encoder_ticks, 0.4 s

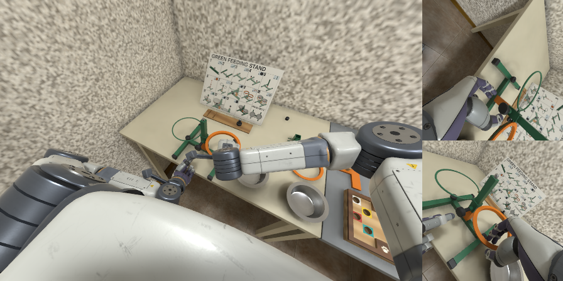R joints 82 3 -108 116 34 -87 106, 403 110 976, 8 2 -100, 96 26 8, 17, tips 14 29 124, 24 60 126, 6 61 126, -10 43 55, -22 42 51. L joints 11 58 -79 137 -36 -87 -111, 371 237 944, 100 -9 0, -4 -42 91, 46, tips 15 -17 125, 24 -77 126, 7 -77 125, -9 -40 66, -22 -39 60. Torso joints 791. Base. Head 24 54. Camera 117 30 1494, 54 24 -81, 41 -91 0
2985,2084,817,3363,2433,1060,3258,17,14,29,124,24,60,126,6,61,126,-10,43,55,-22,42,51,2175,2714,1154,3607,1641,1055,780,46,15,-17,125,24,-77,126,7,-77,125,-9,-40,66,-22,-39,60,791,0,0,2048,2324,2659

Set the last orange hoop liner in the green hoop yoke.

2985,2084,817,3363,2433,1060,3258,26,15,26,124,24,67,126,6,68,126,-10,41,62,-22,40,55,2175,2714,1154,3607,1641,1055,780,46,15,-16,124,24,-77,126,7,-78,125,-9,-40,66,-21,-39,60,791,0,0,2048,2324,2659
